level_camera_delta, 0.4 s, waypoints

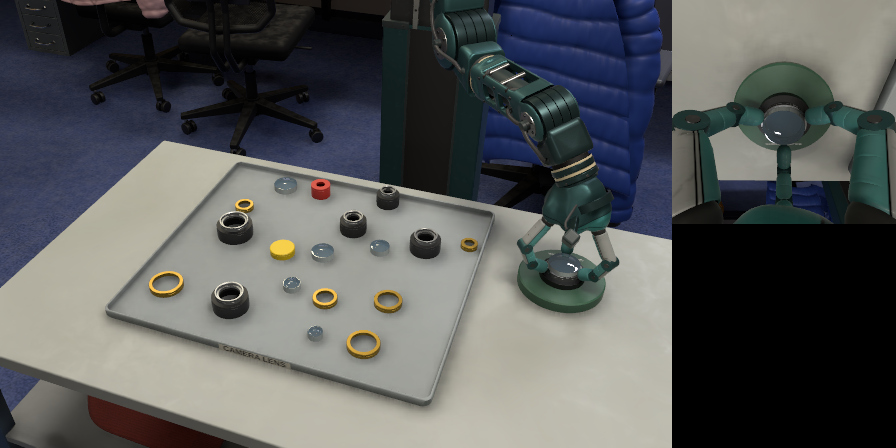R 336 719 842, 0 100 0, -63 0 77, 52, tips 0 -34 139, 30 18 140, -29 17 139. Base. Camera 755, -1 60 80, 100 1 0

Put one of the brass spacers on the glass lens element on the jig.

R493487501500501500503t500498502i501500501m499501503 B500500500
